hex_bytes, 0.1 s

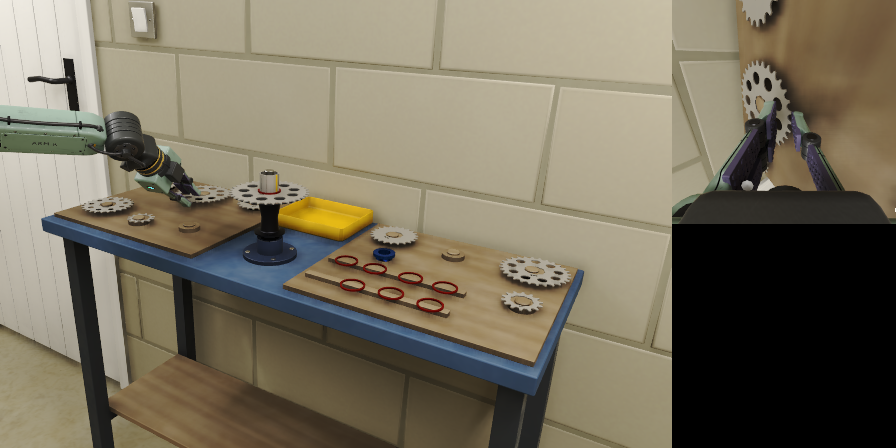R -320 389 1202, 26 67 69, -24 74 -63, 18. Base. Camera 424, 1 35 94, 100 -3 0

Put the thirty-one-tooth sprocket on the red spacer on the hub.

7FB7FB8048CF8057FEDA1800800800
